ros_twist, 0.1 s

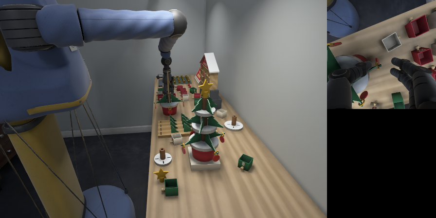R 670 318 97, 0 1 -100, 59 81 0, 50, tips 0 -37 176, 15 35 178, -15 35 178. Base. Camera 356 -969 611, 18 88 -43, 97 -23 -6

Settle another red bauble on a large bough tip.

twist: {linear: {x: 0.000, y: 0.000, z: 0.000}, angular: {x: 0.00, y: 0.00, z: 0.00}}
gripper: {position: 0.050}
thumb: {thumb_x: 0.000, thumb_y: 0.000, thumb_z: 0.000}
index: {index_x: 0.000, index_y: 0.000, index_z: 0.000}
middle: {middle_x: 0.000, middle_y: 0.000, middle_z: 0.000}
cmd_vel: {linear: {x: 0.000, y: 0.000}, angular: {z: 0.00}}
